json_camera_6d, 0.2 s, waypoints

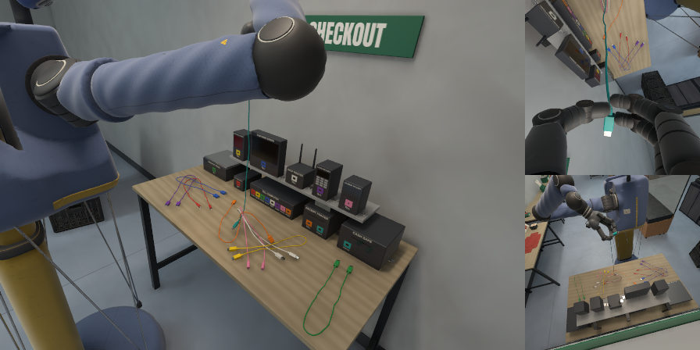R -57 -384 985, -32 43 84, -94 -1 -35, 1, tips 0 -14 159, 15 5 160, -15 13 160. Base. Camera 787, 6 -89 -45
{"arm": {"position": [-0.057, -0.384, 0.985], "rotation": [0.148, 0.902, -0.405, -0.935, -0.006, -0.354], "gripper": 0.001, "thumb": [0.000, -0.014, 0.159], "index": [0.015, 0.005, 0.160], "middle": [-0.015, 0.013, 0.160]}, "base": [0.000, 0.000, 0.000]}

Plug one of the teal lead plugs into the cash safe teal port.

{"arm": {"position": [-0.055, -0.399, 0.978], "rotation": [0.039, 0.896, -0.443, -0.945, -0.112, -0.309], "gripper": 0.000, "thumb": [0.000, -0.010, 0.156], "index": [0.015, 0.002, 0.158], "middle": [-0.015, 0.008, 0.158]}, "base": [0.000, 0.000, 0.000]}
